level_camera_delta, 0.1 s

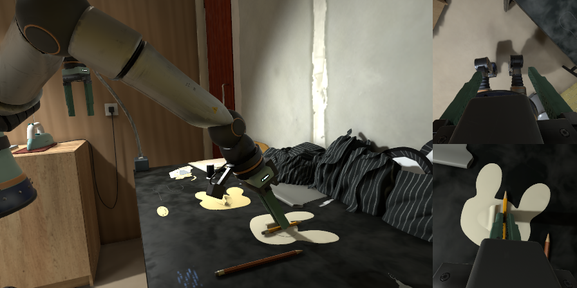R 119 246 515, 45 87 20, 40 0 -92, 5. L -436 12 867, 0 100 0, 90 0 -44, 80. Camera 266, -1 16 99, 100 5 0

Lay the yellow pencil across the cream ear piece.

R500500500500500500495 L500500500
